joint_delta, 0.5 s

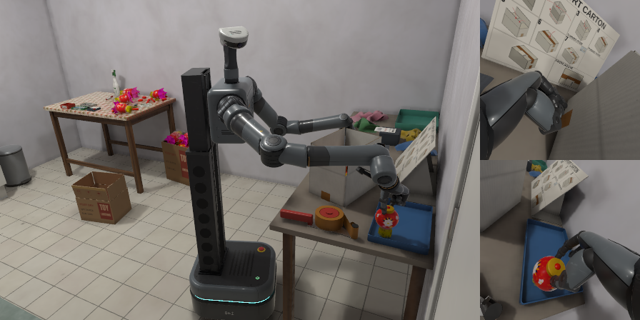R joints 46 62 -35 61 100 -64 -42, 665 -423 128, -4 8 -100, 78 63 2, 22, tips 15 19 123, 26 69 125, 6 45 64, -14 42 57. L joints 29 17 -4 75 70 -67 25, 662 102 95, -21 -88 -43, -97 12 23, 0, tips 23 -44 81, 24 -47 124, 6 -44 75, -13 -41 67. Torso joints 635. Base. Camera 325 -1570 820, -15 90 -40, 99 14 -5

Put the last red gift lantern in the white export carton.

R539545525542503435551484t506528493i498473490m500500500r500500500 Lt500499500i500501500m500500500r500500501 B500500500
